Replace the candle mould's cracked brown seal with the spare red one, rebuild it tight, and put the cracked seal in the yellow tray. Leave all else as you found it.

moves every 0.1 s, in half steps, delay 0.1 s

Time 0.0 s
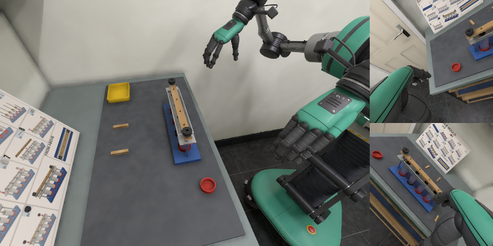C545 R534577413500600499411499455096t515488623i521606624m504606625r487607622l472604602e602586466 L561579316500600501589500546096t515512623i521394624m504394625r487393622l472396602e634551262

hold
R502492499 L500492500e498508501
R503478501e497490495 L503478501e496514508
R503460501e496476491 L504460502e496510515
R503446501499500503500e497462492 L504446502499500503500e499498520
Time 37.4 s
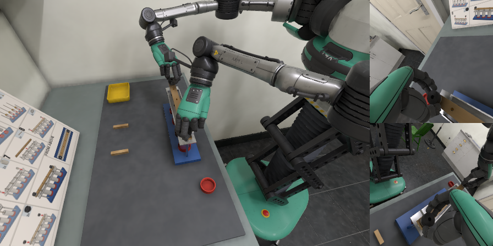C545 R485595410500600500556500417026t514526624i524568625m506568625r489542556l478542551e542542463 L500595341499600501543499590026t515475624i524434625m506434625r490457556l478458551e566536299

R504498502498610501500t501495500m500503500r500500503l501498503 L503498501498610501500t500506500i500494500m500493500r500501502l500502504
R503496501498610501500m500502500r500499504l501497504 L503500501501610502500t500503500r500502506l500501503e554494423
R503498501498608501500r500498506l500499504 L502500499501606502500t501500500i500498500r500501504l501502505
R502498499498600501500r500500504l500500503 L501500497501600502500t500499500l500500503
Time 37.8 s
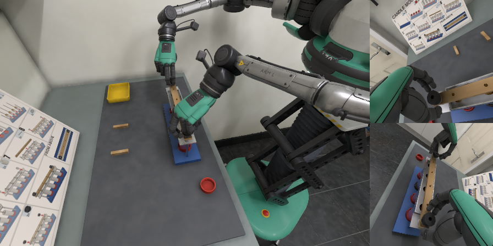C545 R485595411501600501485501401036t515522624i524573625m506572625r490542559l478540554e553540482 L500595341500600501593500537038t515481624i524428625m506427625r490459559l478460554e576535283

R500498500499594503500r500500504l500500503 L499500498501594502500t500499500r500500502l500500503
R500498500499590503500e517478515 L500500500501590502500e529500471
R500498500499588503500r500500502 L500498500501588502500r500500502
R500498500500588500500r500500502l501500501e492498491 L497498499501588502500r500500502l501500501
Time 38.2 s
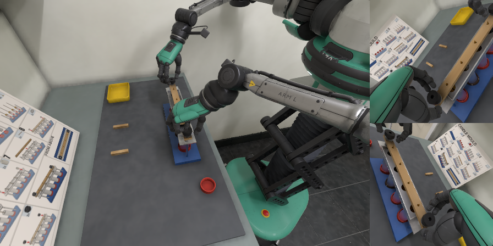C545 R485594411500600500427500431036t515521624i524573625m506572625r490541564l478540558e560537489 L500595341500600501596501472037t515480624i524427625m506427625r490459563l478460558e584536274

R499498498500590500500l501500501 L497500499500588500500r500500502
R497500499501590502500r500499501 L497500499500588500500r500500502
R497500499503594501500l500499501 L499500498502592499500l500501501
R500500500502602499500 L500498500502602499500r500501501
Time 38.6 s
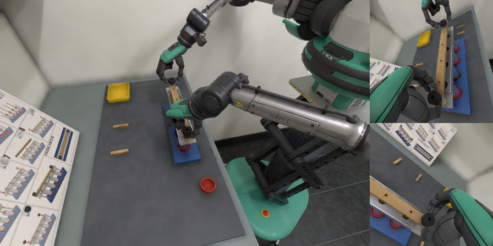C545 R485594410500600498401500485036t515521624i524573625m506572625r490541566l479540559e557536486 L500595341499600500563500423037t515480624i524427625m506427625r490459565l479460559e583540275

R499498498502608499500e443494422 L501498502501608502500
R499500498503612501500e444488412 L499498503501612502500
R500500500504604499500 L501500502500604500500
R500500500504586499500e463494424 L501498502499586498500
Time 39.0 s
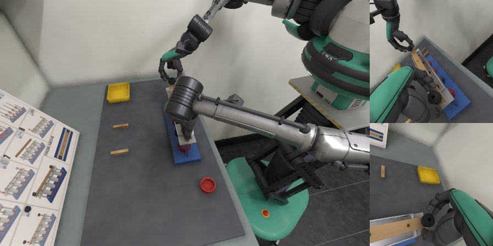C545 R485594410499600498416501554036t515521624i524573625m506572625r490540566l478539560e547535472 L500595341499600501497501400037t515480624i524427625m506427625r490460566l478461559e573546287

R503500501502558499500 L501496502497558499500
R503498501502530499500 L503496501497528499500
hold
R502498499 L502500499498502501500
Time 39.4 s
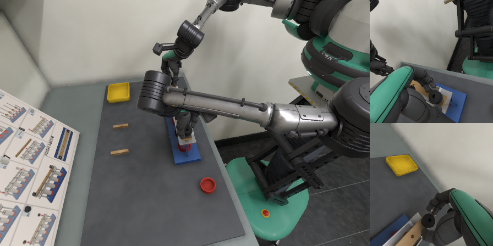C545 R485594410499600499447500585036t515521624i524573625m506572625r490540566l478539560e542535462 L500595341500600502455502411037t515479624i524427625m506427625r490460566l478461559e566545301

hold
hold
hold
hold
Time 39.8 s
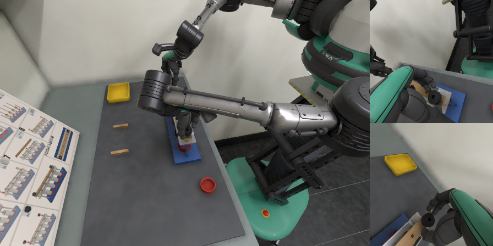C545 R485594410500600500447500585036t515521624i524573625m506572625r490540566l478539560e542535461 L500595341499600502454501411037t515479624i524427625m506427625r490460566l478461559e566545302

Rt500505500i500496500m500496500 L500498500500498500500t500495500i500505500m500505500
R500500500500498500500t500510500i500490500m500491500 Lt500489500i500511500m500511500
R500500500500496500500t500502500i500497500m500498500 L500500500500496500500t500497500i500502500m500502500
R500500500500494500500t500504499i499499500m500499500r500500499l501501499 L500500500500494500500t500493498i499502499m500502498r500500498l501500499
R501500502500482500500t501510497i499499499m500498499r500500497l501501497 L501500502500482500500t501489497i499503499m500502498r500500497l501500497
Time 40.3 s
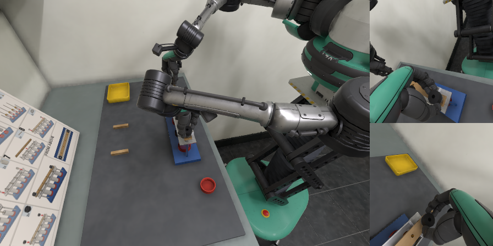C545 R485594410500600500446500584026t515526625i524567625m506567625r490540566l478539560e542535462 L500595341499600501455501411025t515474625i524434626m506434626r490460566l478461559e566545301

R501498502500464500500t501514497i499495499m500495499 L501500502500464500500t501487496i499505498m500505498r500500497
R501498502500434500500t501512497r500500497l501500497 L501500502500434500500t501487497i500506499m500505499r500500497l501500497e541504422
R499498503500408500500t500513497i499494499m500495499r500500497 L501500502502408499500t502487497r500500497
R501498504498392501500m500494498l500500498 L501498502502392499500i499506499r500500497l501499498e565490403
